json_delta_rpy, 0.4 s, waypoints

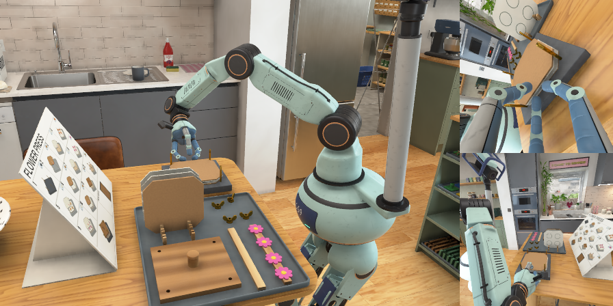R 426 -190 1001, 0 92 -40, 1 -40 -92, 21, tips 0 -16 147, 17 10 147, -17 10 147. Base. Camera 654 996 1545, -28 -87 -40, -96 29 2

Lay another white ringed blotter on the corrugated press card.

{"arm": {"position": {"x": -0.2, "y": -7.1, "z": 14.3}, "grip": 0.12, "thumb": {"thumb_x": 0.0, "thumb_y": 0.5, "thumb_z": 0.0}, "index": {"index_x": -3.0, "index_y": -1.0, "index_z": 0.0}, "middle": {"middle_x": 3.0, "middle_y": -2.0, "middle_z": 0.0}}, "base": {"forward": -0.2, "left": 0.0, "turn_left": 0.0}}
